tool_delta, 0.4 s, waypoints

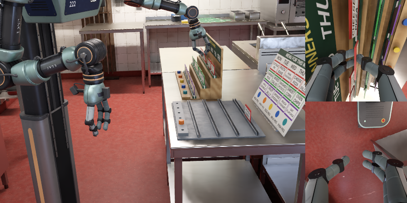R -181 425 933, 0 100 0, 32 0 95, 26, tips 0 -22 146, 12 21 147, -12 21 147. L 266 399 1834, 31 95 6, -95 31 0, 0, tips 0 8 146, 12 -9 146, -12 -8 146. Base. Camera 594, -1 35 94, 100 4 0

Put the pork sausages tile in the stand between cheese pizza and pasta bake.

R499500500500500500499t500499501i500500500m500500500 L489492510500499500500t500489495i500506497m500506497 B500501500
